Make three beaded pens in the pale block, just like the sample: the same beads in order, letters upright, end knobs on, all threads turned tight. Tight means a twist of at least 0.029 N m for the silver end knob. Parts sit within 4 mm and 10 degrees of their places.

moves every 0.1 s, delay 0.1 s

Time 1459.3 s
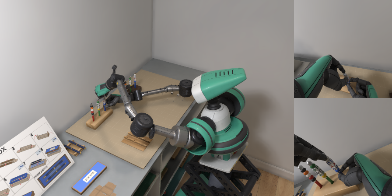C536 R433753578429536440435500576000t516536624i517556625m507545563r490543556l478542551e566736606 L431728575494591540599499517007t515470624i515439625m507456566r490458559l477460554e493709484

L503500502499464501500t500500501m499499504r500501505e508487538
L502499501499479501500t500501500m499500504
Lt500501500m499499504r500500504l500500502
Lm500500502
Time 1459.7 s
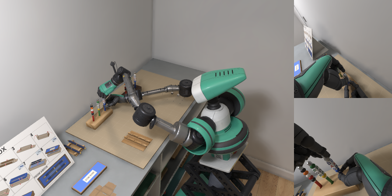C536 R433753578429536440435500576000t516536624i517556625m507545563r490543556l478542551e566736606 L431728576476591533582500557009t515470625i516437625m506456569r490459563l478460556e496704497

Lm500500502r500500502l500500502
Lt500498500m500501503l501501503
L501500501500501499500t500496500i500503500
Lt500496500r500500501
